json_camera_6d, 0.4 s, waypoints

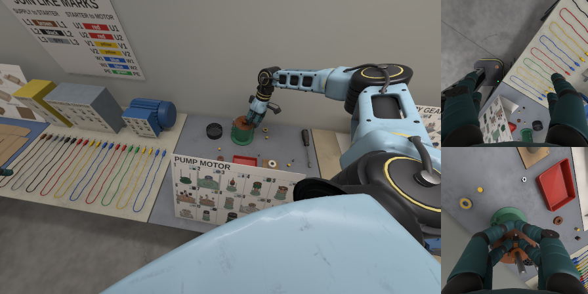R 158 -115 726, -12 66 75, -63 54 -57, 0, tips 19 -6 130, 19 7 130, -19 13 132, -19 -9 131. L -495 116 320, 0 54 84, -44 -76 49, 112, tips 19 66 131, 19 -66 131, -19 -66 131, -19 66 131. Base. Head -26 57. Camera 686, 0 -54 -84
{"right": {"position": [0.158, -0.115, 0.726], "rotation": [0.771, 0.533, -0.348, -0.626, 0.535, -0.567], "gripper": 0.000, "thumb": [0.019, -0.006, 0.130], "index": [0.019, 0.007, 0.130], "middle": [-0.019, 0.013, 0.132], "ring": [-0.019, -0.009, 0.131]}, "left": {"position": [-0.495, 0.116, 0.320], "rotation": [-0.900, 0.366, -0.236, -0.435, -0.757, 0.487], "gripper": 0.112, "thumb": [0.019, 0.066, 0.131], "index": [0.019, -0.066, 0.131], "middle": [-0.019, -0.066, 0.131], "ring": [-0.019, 0.066, 0.131]}, "base": [0.000, 0.000, 0.000], "head": [-0.450, 1.000]}

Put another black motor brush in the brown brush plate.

{"right": {"position": [0.154, -0.112, 0.727], "rotation": [0.770, 0.532, -0.352, -0.638, 0.632, -0.441], "gripper": 0.000, "thumb": [0.019, -0.004, 0.130], "index": [0.019, 0.003, 0.129], "middle": [-0.019, 0.006, 0.129], "ring": [-0.019, -0.003, 0.129]}, "left": {"position": [-0.495, 0.116, 0.320], "rotation": [-0.900, 0.366, -0.236, -0.435, -0.757, 0.487], "gripper": 0.112, "thumb": [0.019, 0.066, 0.131], "index": [0.019, -0.066, 0.131], "middle": [-0.019, -0.066, 0.131], "ring": [-0.019, 0.066, 0.131]}, "base": [0.000, 0.000, 0.000], "head": [-0.447, 1.000]}
